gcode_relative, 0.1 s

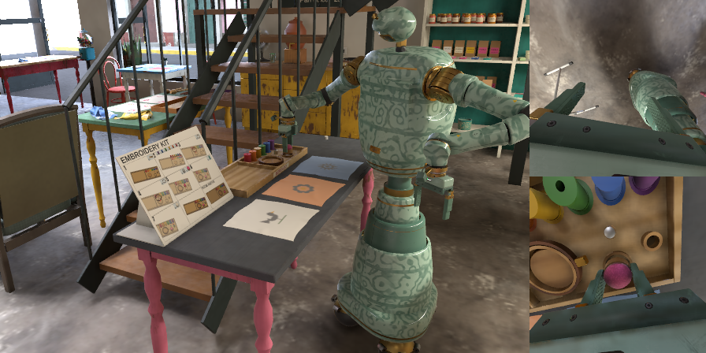R 296 -432 889, 0 -1 -100, -84 -54 1, 44. L 259 402 891, 0 0 -100, 0 -100 0, 110. Base. Camera 1385 1355 1520, -45 -83 -35, -88 48 -2

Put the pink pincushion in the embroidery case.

T1 G91 G1 X0.0 Y0.6 Z-2.3 A0.0 B0.0 C0.0 S41.3
